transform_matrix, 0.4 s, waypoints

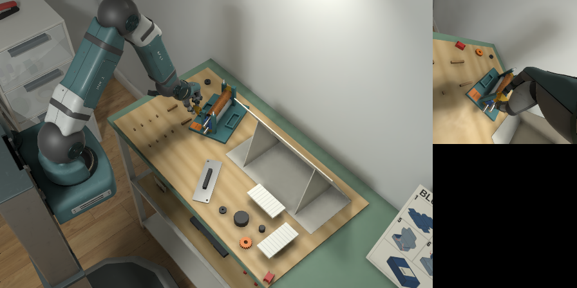R 532 150 165, 8 -15 -99, 87 50 0, 7, tips 16 31 125, 16 61 126, 6 45 63. Base. Camera -48 -895 1467, 33 52 -78, 83 -56 -2
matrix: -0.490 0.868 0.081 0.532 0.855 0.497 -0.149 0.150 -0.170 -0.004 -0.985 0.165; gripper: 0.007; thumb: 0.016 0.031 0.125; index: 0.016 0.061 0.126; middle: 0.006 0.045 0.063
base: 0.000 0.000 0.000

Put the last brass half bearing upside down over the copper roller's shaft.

matrix: -0.460 0.885 0.076 0.574 0.872 0.466 -0.152 0.142 -0.170 -0.004 -0.985 0.162; gripper: 0.000; thumb: 0.017 0.048 0.119; index: 0.018 0.045 0.120
